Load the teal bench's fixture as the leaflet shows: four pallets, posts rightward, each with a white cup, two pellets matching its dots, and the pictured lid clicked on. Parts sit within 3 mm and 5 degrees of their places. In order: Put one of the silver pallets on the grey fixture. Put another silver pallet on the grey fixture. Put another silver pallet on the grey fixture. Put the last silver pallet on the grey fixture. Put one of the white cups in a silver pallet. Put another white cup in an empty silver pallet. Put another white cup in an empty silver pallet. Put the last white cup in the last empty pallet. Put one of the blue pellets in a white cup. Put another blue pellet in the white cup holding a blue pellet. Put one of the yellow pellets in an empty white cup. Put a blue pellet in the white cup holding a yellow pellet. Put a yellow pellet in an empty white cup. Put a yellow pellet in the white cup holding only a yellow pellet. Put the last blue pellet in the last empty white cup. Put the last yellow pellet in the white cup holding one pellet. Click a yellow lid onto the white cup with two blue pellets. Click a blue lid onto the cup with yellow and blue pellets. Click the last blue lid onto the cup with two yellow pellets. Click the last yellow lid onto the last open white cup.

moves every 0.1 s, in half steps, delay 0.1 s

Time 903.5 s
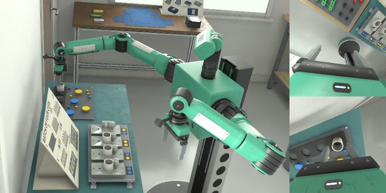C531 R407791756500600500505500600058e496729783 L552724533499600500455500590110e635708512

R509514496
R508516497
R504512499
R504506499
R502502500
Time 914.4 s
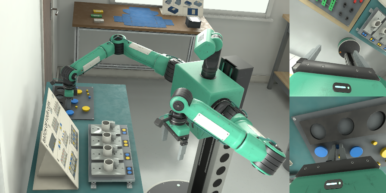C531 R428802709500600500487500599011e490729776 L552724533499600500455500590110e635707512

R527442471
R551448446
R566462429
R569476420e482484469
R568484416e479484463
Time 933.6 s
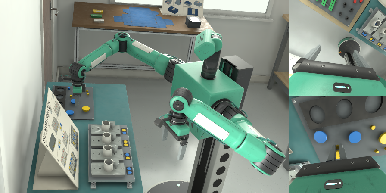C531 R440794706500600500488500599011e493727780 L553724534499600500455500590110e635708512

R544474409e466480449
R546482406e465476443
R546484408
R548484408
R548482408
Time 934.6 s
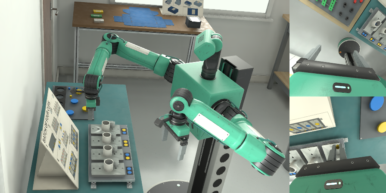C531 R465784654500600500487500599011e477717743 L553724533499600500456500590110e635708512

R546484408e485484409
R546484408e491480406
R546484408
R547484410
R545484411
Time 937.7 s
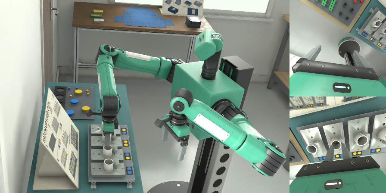C531 R486778611500600500488500599029e476713703 L553724533499600500456500590110e635708512

R456502604e490498599
R458508603500502500500
R457510601
R455508602
R455508602500502500500
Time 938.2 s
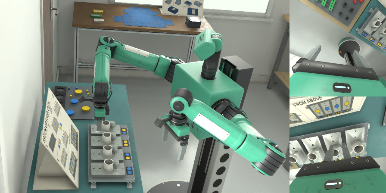C531 R473780639500600500489500599029e475714731 L553724533499600500455500590110e635708512

R458508603e515512593
R458510603502502500500e520506588
R455508602
R455508602500502500500
R458510603
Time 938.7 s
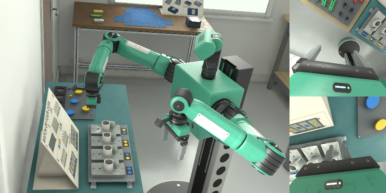C531 R461783667500600499491501600029e481718757 L553724533499600500455500590110e635708512

R456510604502502500500
R455508602e535510567
R457508599500502502500
R457508601
R457508601502502500500
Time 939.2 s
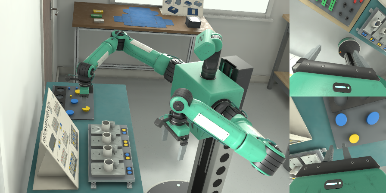C531 R449786695500600499493501600029e492724778 L553724533499600500456500590110e635708512

R455508602502502500500
R455508600
R457508601500502502500e531512537
R457508601e530506533
R457508599500502500500e523510524
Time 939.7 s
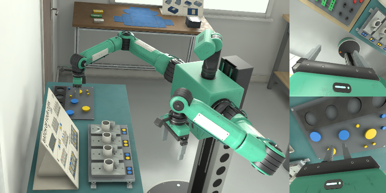C531 R436789724500600499494501600029e501728790 L552724533499600500456500590110e635708512

R457510601502502500500e518512519
R457510601502502502500e515504514
R457508599
R458510595500502502500
R462520590
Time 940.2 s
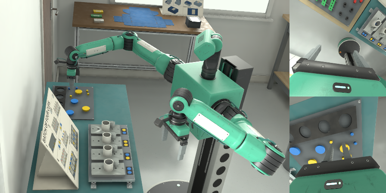C531 R424792751500600499496501600029e506730794 L552724533499600500456500590110e635708512

R470530570
R485538539
R495532515
R501514504
hold
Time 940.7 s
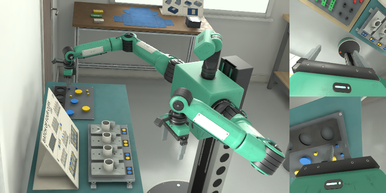C531 R419801762500600500496500600029e505732794 L552724534499600500456500590110e635708512

hold
hold
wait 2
R503496495
hold
hold
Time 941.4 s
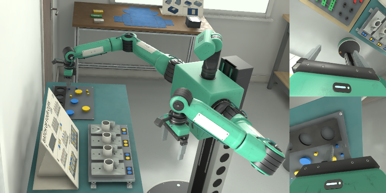C531 R419800762500600500496500600029e506732794 L552724534499600500455500590110e635708512

hold
R506506497
R509512494
R508514497
R504510499
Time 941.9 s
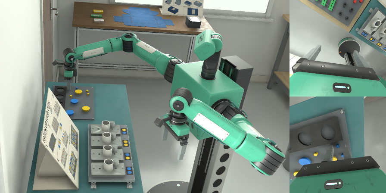C531 R420803761500600500496500600029e506733794 L552724534499600500455500590110e635708512

R502506500
hold
hold
R502498500500500500471
hold
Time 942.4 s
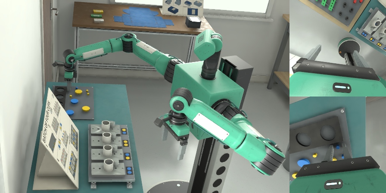C531 R420804761500600500496500600021e506733794 L552724534499600500456500590110e635708512

hold
hold
hold
hold
R505476495
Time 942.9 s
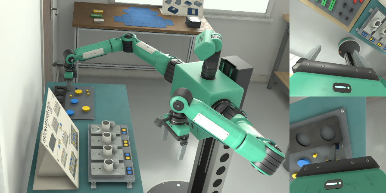C531 R420804761500600500496500600011e506733794 L552724534499600500456500590110e635708512

R511456484
R522452455
R535460424
R542472409e490484490
R544482405
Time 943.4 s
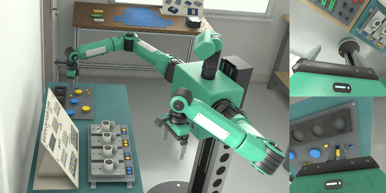C531 R427794746499600500496500600011e506730794 L552724534499600500455500590110e635708512

R544484405
R546486406
R546486406
R546486406
R544486407
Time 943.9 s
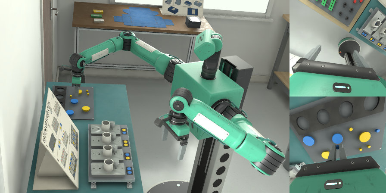C531 R439790720499600500496500600011e500728789 L552724533499600500456500590110e635708512

R544486407e464482458
R544484405e463478454
R544484407e462478448
R546486406500502498500
R544486407
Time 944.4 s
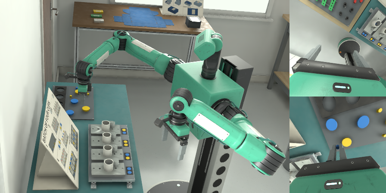C531 R450787693500600501497499600011e491723776 L552724533499600500455500590110e635708512

R544486407
R544486407
R544486407e467478429
R544486407e470474422
R544484407
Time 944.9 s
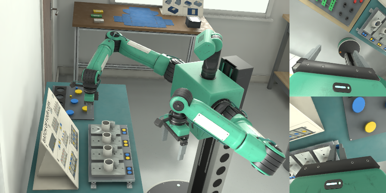C531 R462783666500600501497499600011e481718756 L552724533499600500455500590110e635708512

R544484409
R544486407
R542488409
R544486409e487482407
R544486407
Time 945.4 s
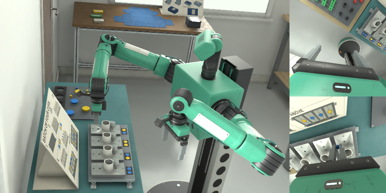C531 R474780640500600501497499600011e476713732 L552724533499600500456500590110e635708512

R544486407
R542486409
R542488409
R541494413e510494409
R535510426
